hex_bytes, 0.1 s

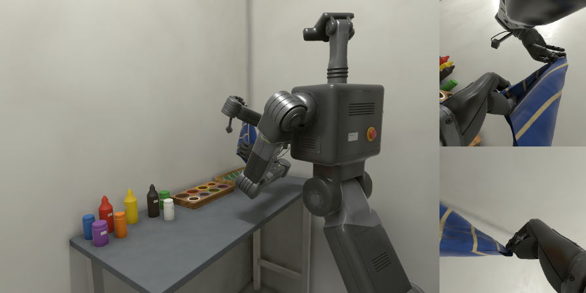R 114 22 1359, 71 5 70, -68 -17 71, 0, tips 10 50 122, 22 45 124, 0 54 128, -13 47 122, -28 49 110. L 118 201 1335, -51 -23 83, 72 42 55, 0, tips 16 -50 120, 22 -58 125, 4 -55 124, -13 -51 122, -27 -53 109. Base. Camera 448, 0 16 99, 100 3 0

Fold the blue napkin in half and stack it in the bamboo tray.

800800800800800800FFF800800800800800800800800800800800800800800800800800800800800800FFF800800800800800800800800800800800800800800800800800800
